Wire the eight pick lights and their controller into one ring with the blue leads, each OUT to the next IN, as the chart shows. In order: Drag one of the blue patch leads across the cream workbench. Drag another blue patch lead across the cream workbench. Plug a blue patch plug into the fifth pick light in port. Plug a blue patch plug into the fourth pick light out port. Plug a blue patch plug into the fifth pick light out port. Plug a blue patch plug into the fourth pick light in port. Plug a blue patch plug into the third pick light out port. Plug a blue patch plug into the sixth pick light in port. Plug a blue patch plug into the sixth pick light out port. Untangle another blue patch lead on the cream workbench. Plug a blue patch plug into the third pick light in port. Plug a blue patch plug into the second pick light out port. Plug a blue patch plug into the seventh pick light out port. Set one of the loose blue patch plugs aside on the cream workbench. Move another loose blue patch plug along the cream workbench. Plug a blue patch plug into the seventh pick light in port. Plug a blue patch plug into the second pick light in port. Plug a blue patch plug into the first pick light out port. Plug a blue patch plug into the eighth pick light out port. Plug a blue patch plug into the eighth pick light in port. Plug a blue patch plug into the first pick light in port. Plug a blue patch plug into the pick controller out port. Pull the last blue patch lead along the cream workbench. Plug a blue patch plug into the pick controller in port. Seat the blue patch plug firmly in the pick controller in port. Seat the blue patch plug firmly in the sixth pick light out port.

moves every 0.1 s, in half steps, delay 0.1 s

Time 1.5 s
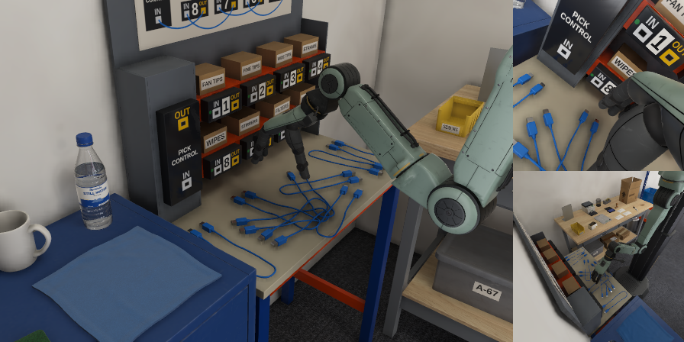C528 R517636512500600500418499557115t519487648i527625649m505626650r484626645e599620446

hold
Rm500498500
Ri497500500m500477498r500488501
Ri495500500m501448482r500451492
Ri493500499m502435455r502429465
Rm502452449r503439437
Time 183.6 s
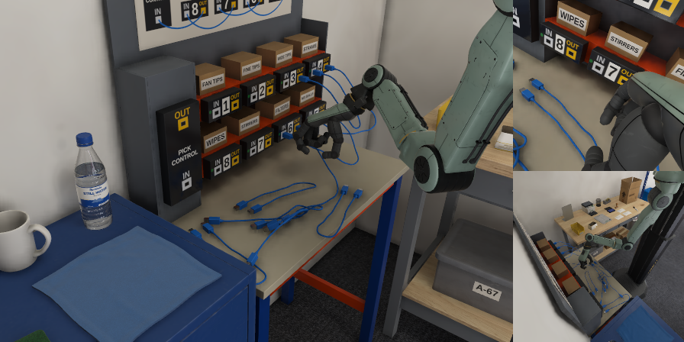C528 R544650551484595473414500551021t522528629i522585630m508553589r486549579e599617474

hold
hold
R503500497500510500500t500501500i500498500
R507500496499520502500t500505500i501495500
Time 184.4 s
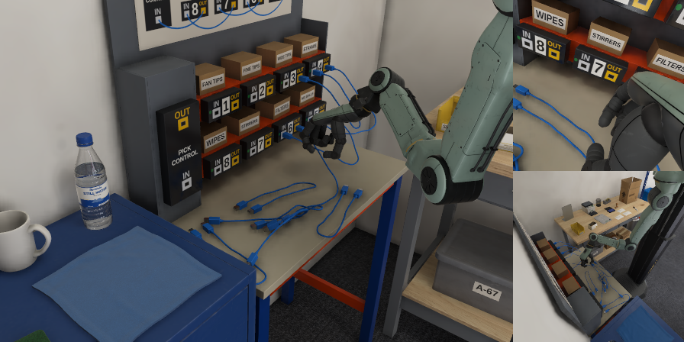C528 R546649550477595478429499570013t522533629i524579630m508553589r486549579e602619462

R513500491500536500500t500498500i500499500
R513498491499536502500t500503498i500495498m500500498r500500498
R513500491501536502500t500501500i499500500m500500501r500500501
R513500489502536501500t500503499i500498499m499500500r500499500
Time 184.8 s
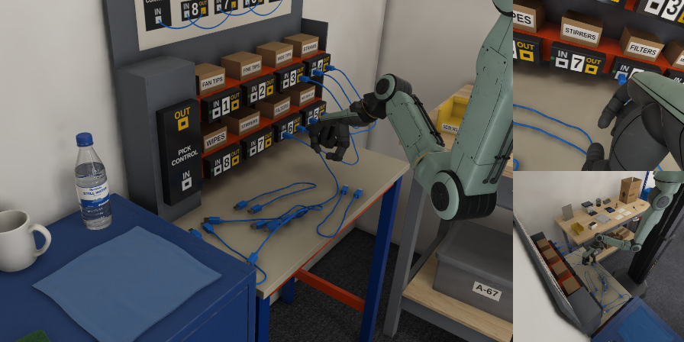C528 R549649548470594486451498587010t522534628i524575629m508553588r486549579e604621451

R513500489500536500500t500500501i500503501m500500502r500500501
R513500491499536502500i500502501
R513500491501534502500
R513498491502534501500t500499500
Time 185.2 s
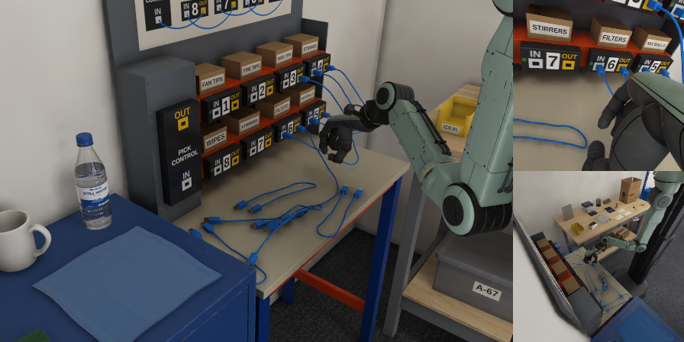C528 R552649547466594495477497597011t522535629i524578630m508552590r486548579e607621441

R511498490500536500500
R511500490499536502500
R513500491501536502500
R513502489500536500500
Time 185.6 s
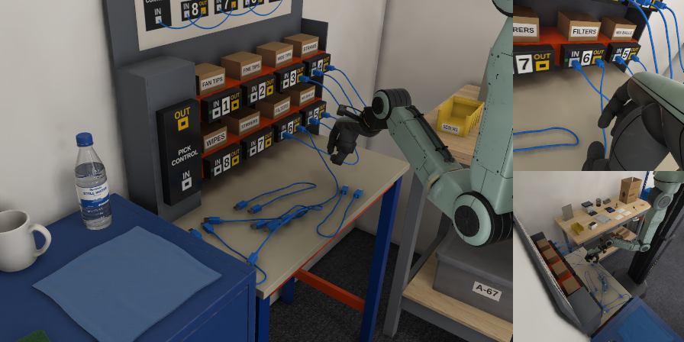C528 R554648545465593505504497600011t522535629i524578631m508552590r486549579e610621435

R511500490500536500500
R511500490499536502500
R513500491501534502500
R513502491500534500500
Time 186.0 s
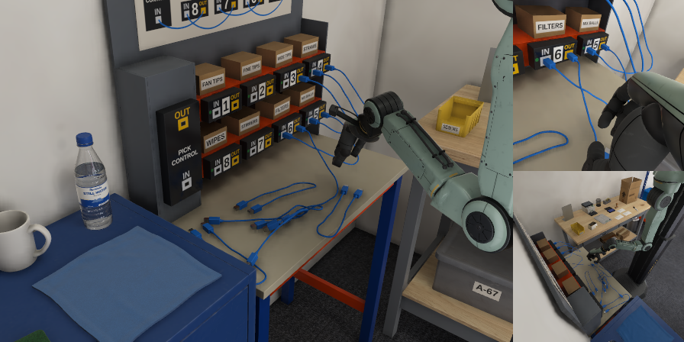C528 R557648543466593515532497595011t522535629i524578631m508552590r486549579e612621433

R511502490500536500500
R511502490499536502500
R511502490499536502500
R510502492500536500500
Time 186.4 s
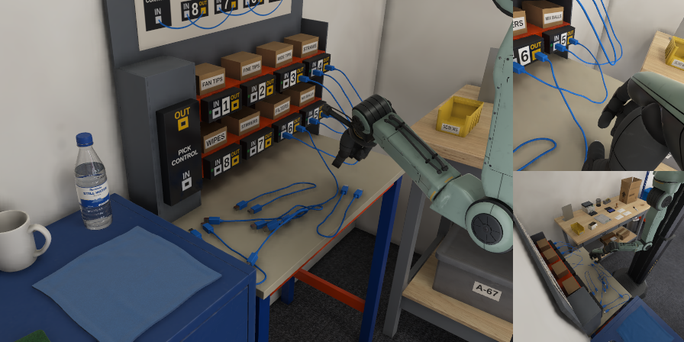C528 R560649541470592524556497583011t522535629i524578631m508552590r486549579e613621434

R510502492500536500500
R510502492499534502500
R511502490499534502500
R511502490499536502500
